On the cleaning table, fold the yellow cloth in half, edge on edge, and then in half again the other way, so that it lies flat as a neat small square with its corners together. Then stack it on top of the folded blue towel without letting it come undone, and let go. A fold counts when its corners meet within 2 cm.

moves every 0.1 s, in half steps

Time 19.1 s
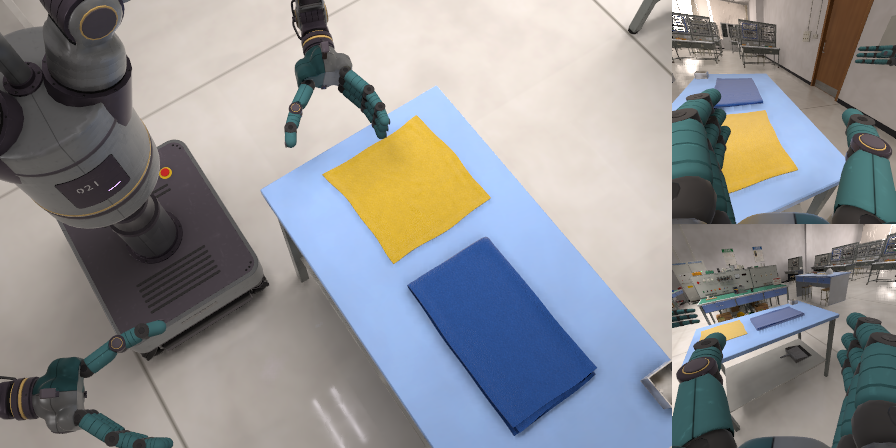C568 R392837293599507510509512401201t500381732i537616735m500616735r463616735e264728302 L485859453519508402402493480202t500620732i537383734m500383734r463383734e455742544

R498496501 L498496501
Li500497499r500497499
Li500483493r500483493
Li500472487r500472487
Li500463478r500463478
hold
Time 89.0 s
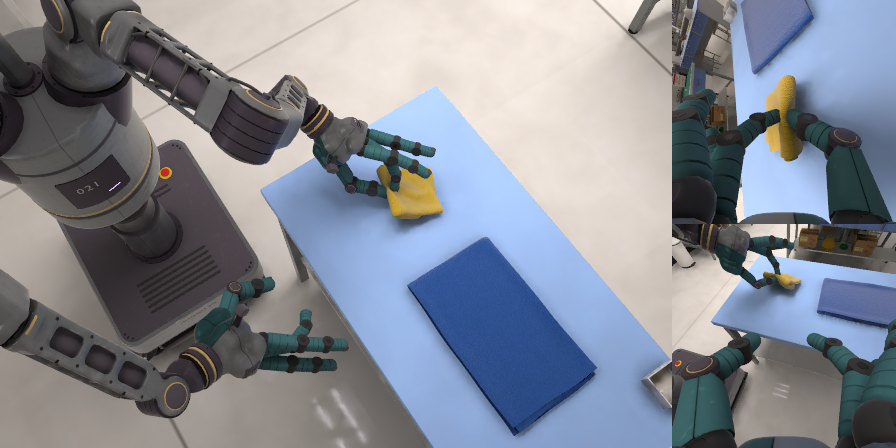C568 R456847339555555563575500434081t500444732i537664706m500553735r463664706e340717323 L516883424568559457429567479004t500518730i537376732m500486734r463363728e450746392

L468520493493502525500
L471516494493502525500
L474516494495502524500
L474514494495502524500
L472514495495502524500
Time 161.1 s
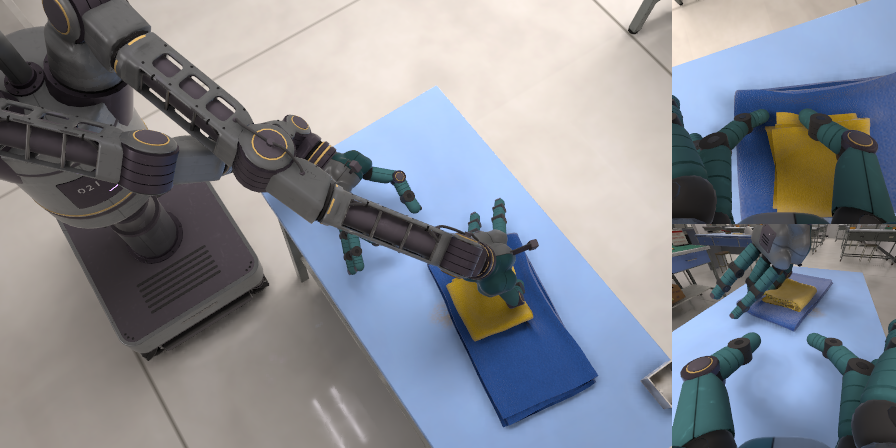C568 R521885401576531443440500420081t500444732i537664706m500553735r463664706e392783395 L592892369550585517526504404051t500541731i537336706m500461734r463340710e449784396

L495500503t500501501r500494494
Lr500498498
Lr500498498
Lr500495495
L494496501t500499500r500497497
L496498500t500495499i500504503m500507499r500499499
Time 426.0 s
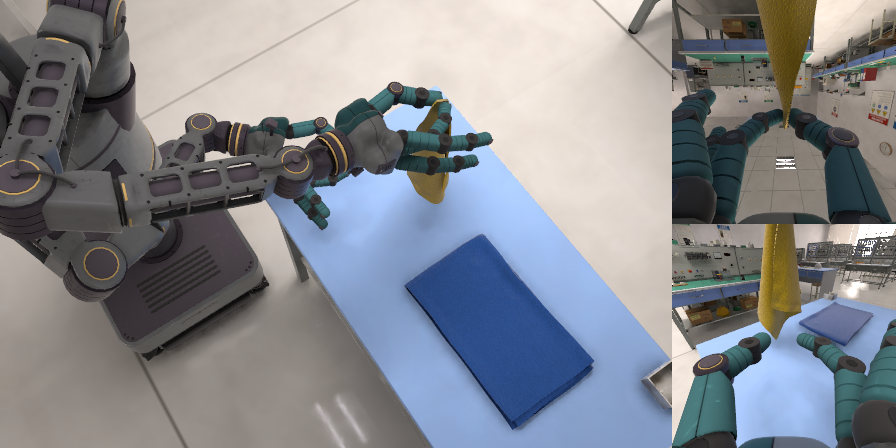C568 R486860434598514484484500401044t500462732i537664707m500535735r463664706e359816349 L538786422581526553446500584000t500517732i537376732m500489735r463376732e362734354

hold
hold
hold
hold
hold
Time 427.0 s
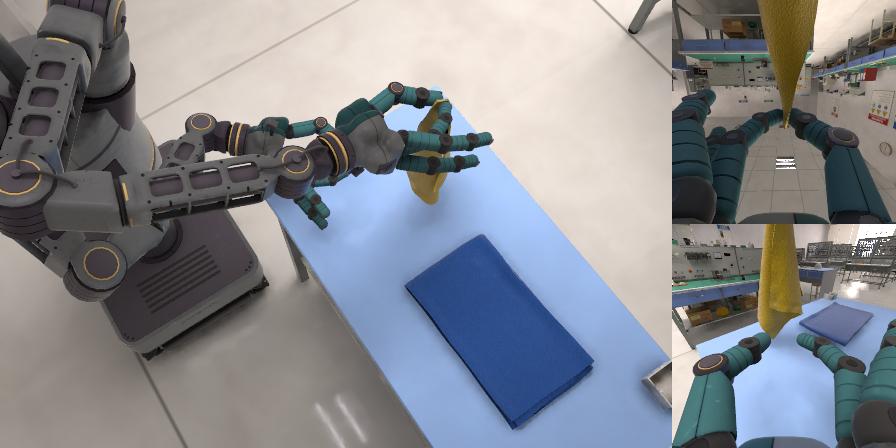C568 R486860434598514484484500401044t500462732i537664707m500535735r463664706e359816349 L538786422581526553446500584000t500517732i537376732m500489735r463376732e362734354

hold
hold
hold
hold
hold
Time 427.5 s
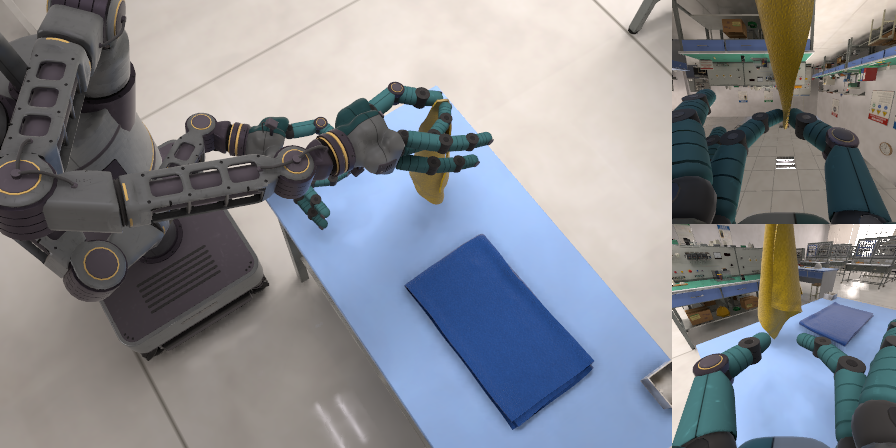C568 R486860434598514484484500401044t500462732i537664707m500535735r463664706e359816349 L538786422581526553446500584000t500517732i537376732m500489735r463376732e362734354

hold
hold
hold
hold
hold
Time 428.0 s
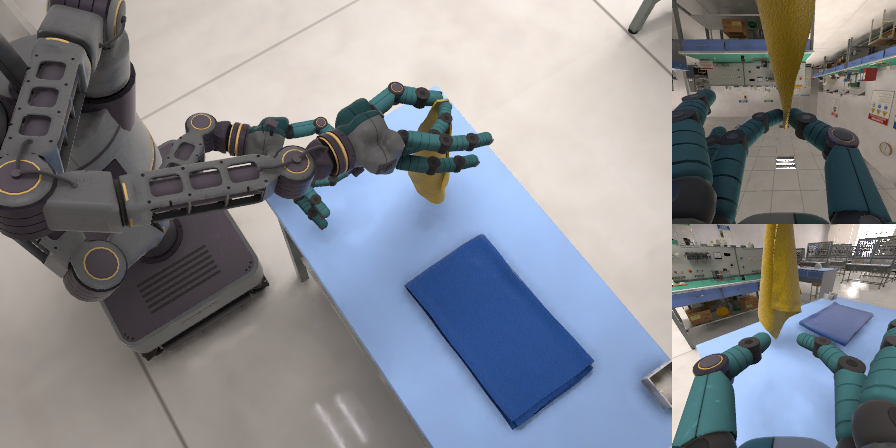C568 R486860434598514484484500401044t500462732i537664707m500535735r463664706e359816349 L538786422581526553446500584000t500517732i537376732m500489735r463376732e362734354

hold
hold
hold
hold
hold
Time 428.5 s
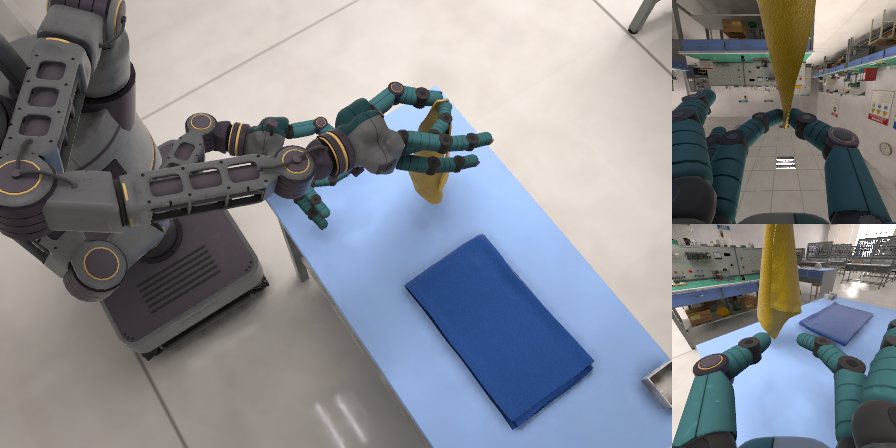C568 R486860434598514484484500401044t500462732i537664707m500535735r463664706e359816349 L538786422581526553446500584000t500517732i537376732m500489735r463376732e362734354

hold
hold
hold
hold
hold
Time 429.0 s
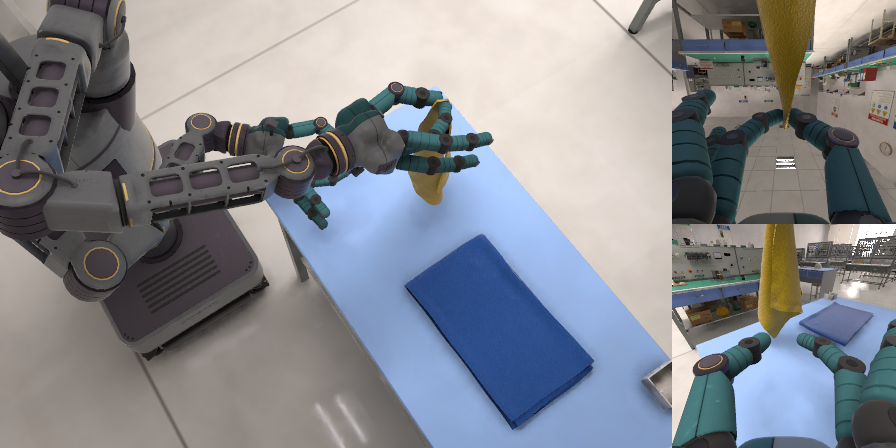C568 R486860434598514484484500401044t500462732i537664707m500535735r463664706e359816349 L538786422581526553446500584000t500517732i537376732m500489735r463376732e362734354

hold
hold
hold
hold
hold
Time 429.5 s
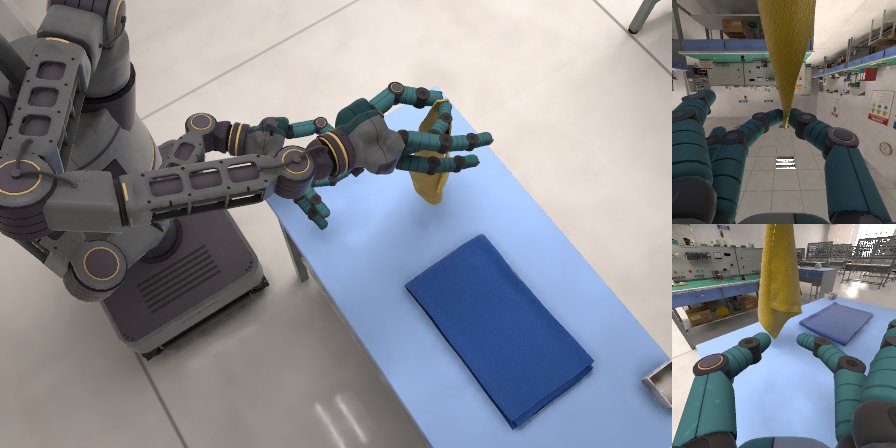C568 R486860434598514484484500401044t500462732i537664707m500535735r463664706e359816349 L538786422581526553446500584000t500517732i537376732m500489735r463376732e362734354

hold
hold
hold
hold
hold
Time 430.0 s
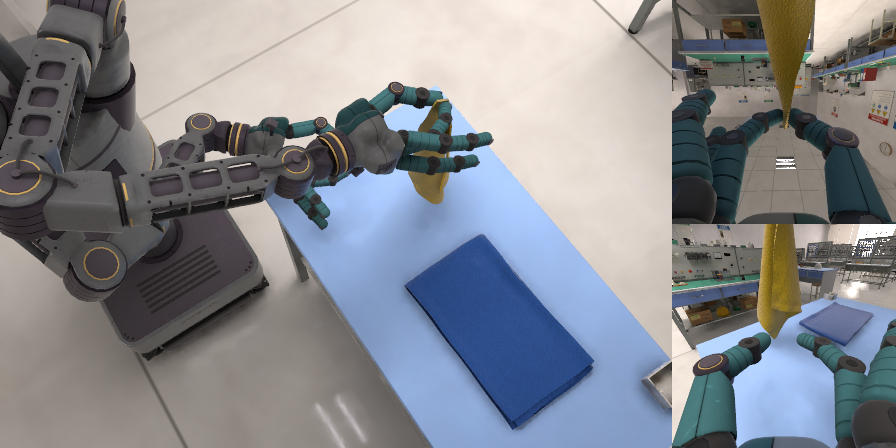C568 R486860434598514484484500401044t500462732i537664707m500535735r463664706e359816349 L538786422581526553446500584000t500517732i537376732m500489735r463376732e362734354

hold
hold
L496494500498494501500
L497494499497490502500
L499494498494484506500
L497494499491478508500
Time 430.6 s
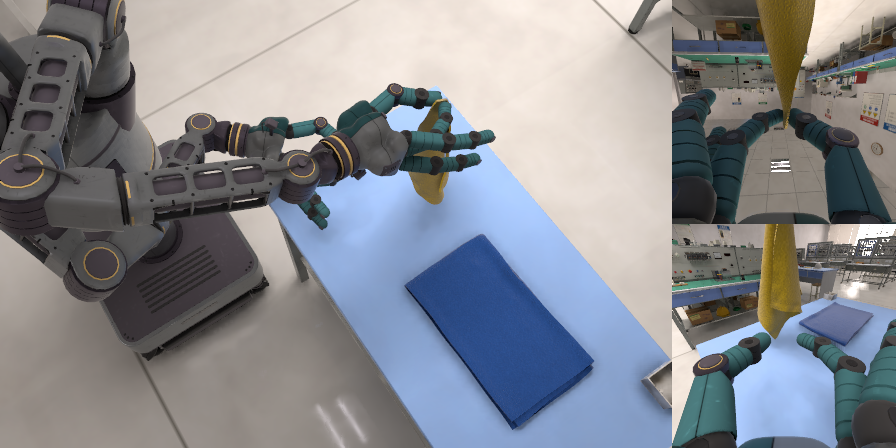C568 R486860434598514484484500401044t500462732i537664707m500535735r463664706e359816349 L538786421577529557440500580000t500517732i537376732m500489735r463376732e365729355

L497490499487472510500
L500490500485468511500
L500492500484466512500
L501492502484466512500
L501492502484466512500
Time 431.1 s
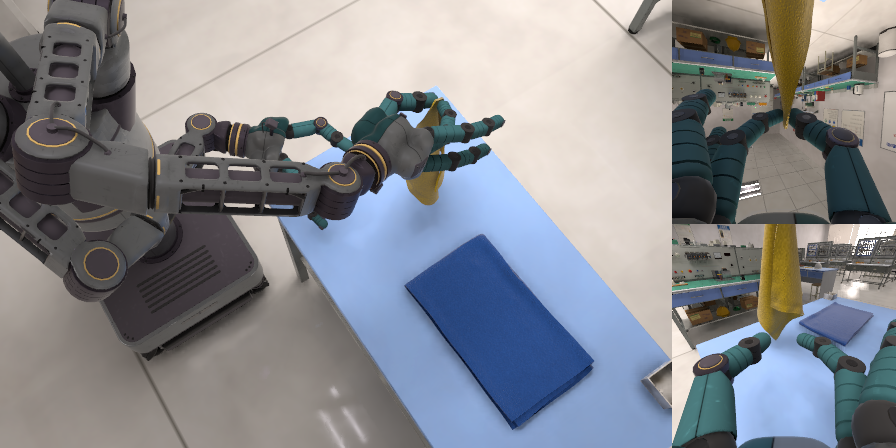C568 R486860434598514484484500401044t500462732i537664707m500535735r463664706e359816349 L537785421557542571421502562000t500517732i537376732m500489735r463376732e383715362

L501492502485466511500
L501492502484468509500
L500492504482468508500
L500492507481466506500
L500494507481466504500
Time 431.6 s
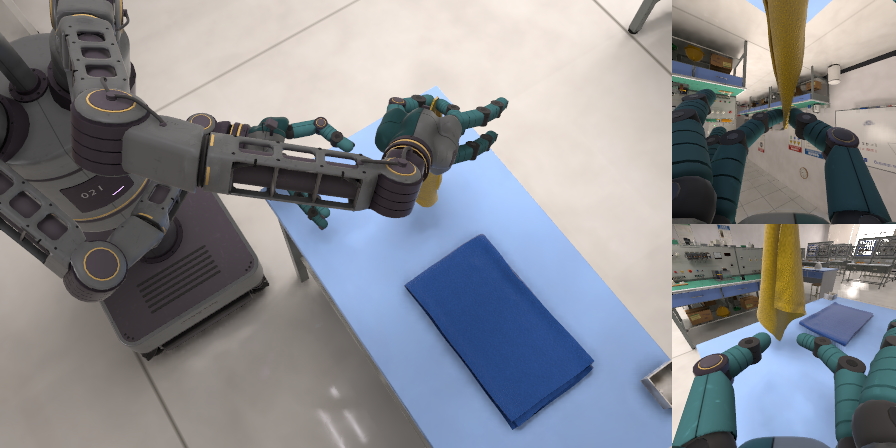C568 R486860434598514484484500401044t500462732i537664707m500535735r463664706e359816349 L537784422526558577405502531000t500517733i537376732m500489735r463376732e405711371

L501494506481466504500
L501492506480466502500
L500492509480466502500
L498494508480466502500e583516549
L498494508479466500500
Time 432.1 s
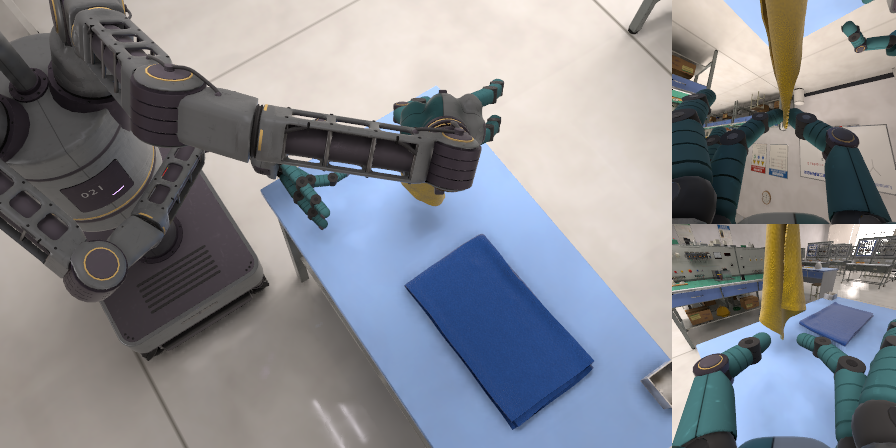C568 R486860434598514484484500401044t500462732i537664707m500535735r463664706e359816349 L537784423502571571400502500000t500517733i537376732m500489735r463376732e425712383

L498496508481466499500
L497494511481466499500
L497494511480466498500
L494494510481466495500
L494494510482466492500
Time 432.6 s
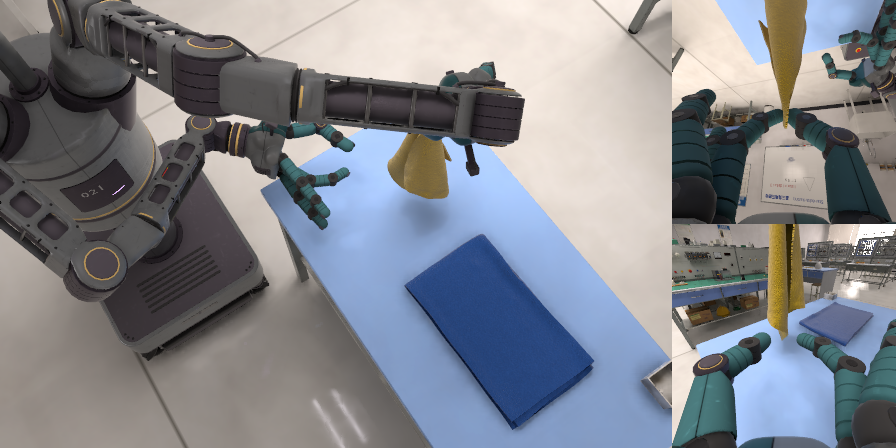C568 R486860434598514484484500401044t500462732i537664707m500535735r463664706e359816349 L536784424484581556405502469000t500517732i537376732m500489735r463376732e440712396

L493494508482466492500
L494494510482466492500
L494494510482466489500e523492533
L494494510482466489500
L491494508483466491500
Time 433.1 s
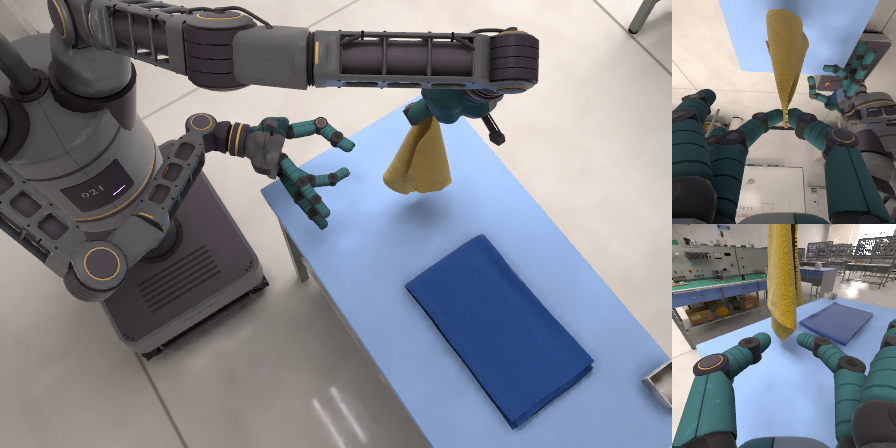C568 R486860434598514484484500401044t500462732i537664707m500535735r463664706e359816349 L535784425476590536419502441000t500517732i537376732m500489735r463376732e444707404

L492494509486466492500
L493494508491464492500
L492494507493464492500
L491494505493464492500
L490494506494464494500
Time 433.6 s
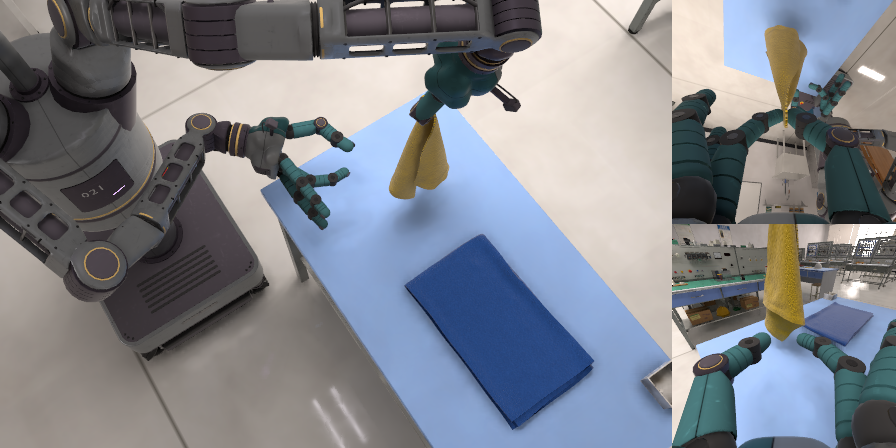C568 R486860434598514484484500401044t500462732i537664707m500535735r463664706e359816349 L534784426474594521441501419000t500517732i537376732m500489735r463376732e445702409

L492494507496464493500e508502507
L492494507496464493500
L491496505497468495500
L491494505498474497500
L492494502498482497500
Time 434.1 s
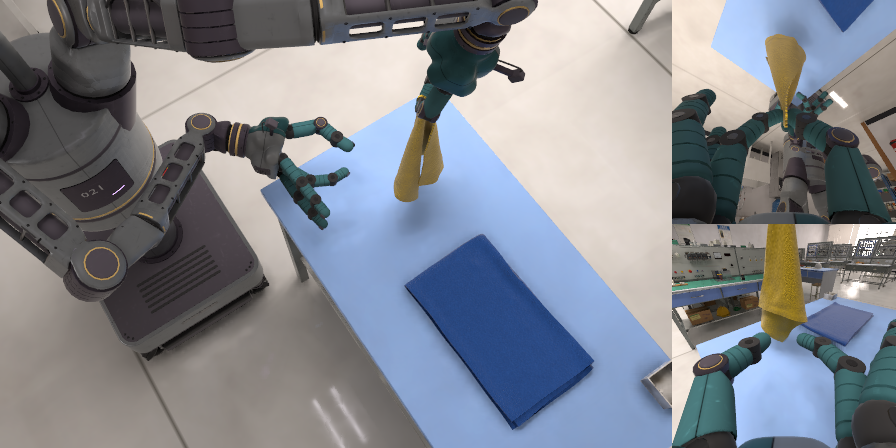C568 R486860434598514484484500401044t500462732i537664707m500535735r463664706e359816349 L533784427474596508473500404000t500517732i537376732m500489735r463376732e444700411

L492494502498486497500
hold
L497496502
hold
L498496501502500499500
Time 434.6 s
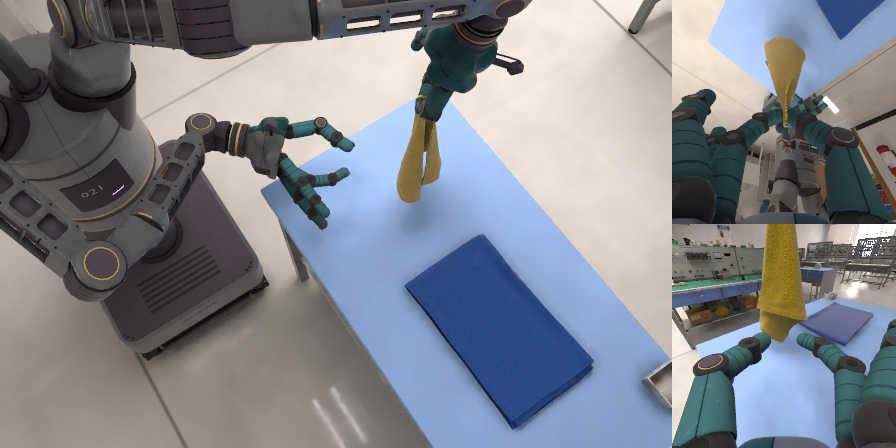C568 R486860434598514484484500401044t500462732i537664707m500535735r463664706e359816349 L533784427475597505479500402000t500517732i537376732m500489735r463376732e443698411

hold
hold
hold
hold
hold
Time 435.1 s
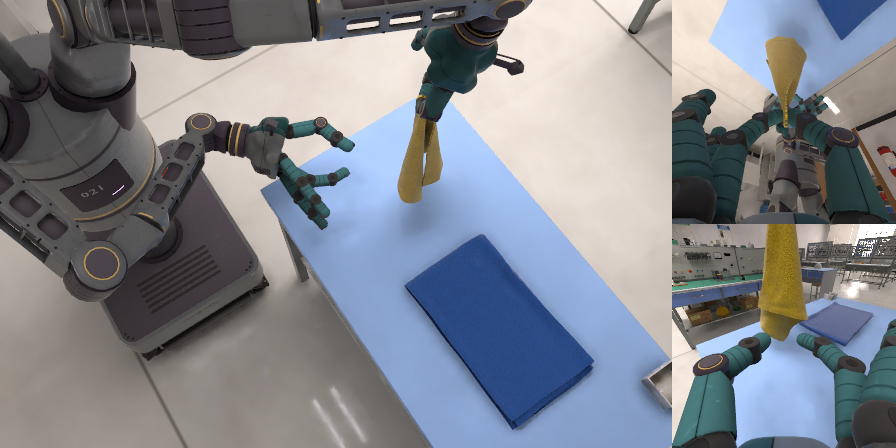C568 R486860434598514484484500401044t500462732i537664707m500535735r463664706e359816349 L533784427475597506479501402000t500517732i537376732m500489735r463376732e443698411

hold
hold
hold
hold
hold
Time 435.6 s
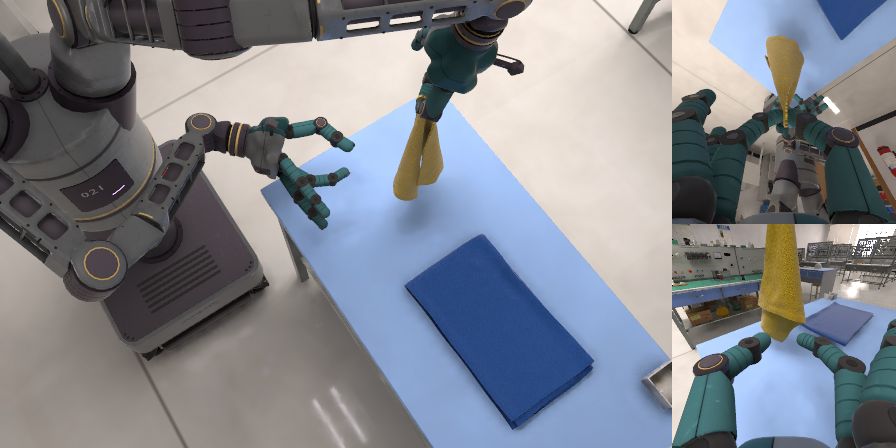C568 R486860434598514484484500401044t500462732i537664707m500535735r463664706e359816349 L533784427475597506479501402000t500517733i537376732m500489735r463376732e443698411

hold
hold
hold
hold
hold
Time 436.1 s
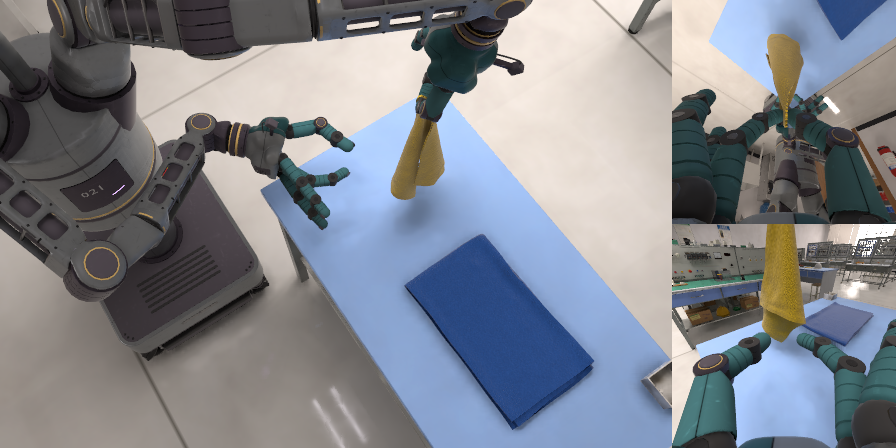C568 R486860434598514484484500401044t500462732i537664707m500535735r463664706e359816349 L533784427475597506479501402000t500517733i537376732m500489735r463376732e443698411

hold
hold
hold
hold
hold
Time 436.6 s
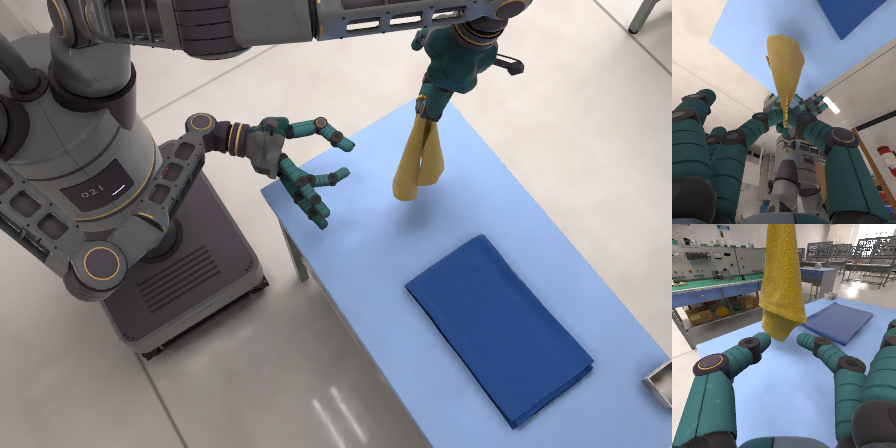C568 R486860434598514484484500401044t500462732i537664707m500535735r463664706e359816349 L533784427475597506479501402000t500517733i537376732m500489735r463376732e443698411

hold
hold
hold
hold
hold
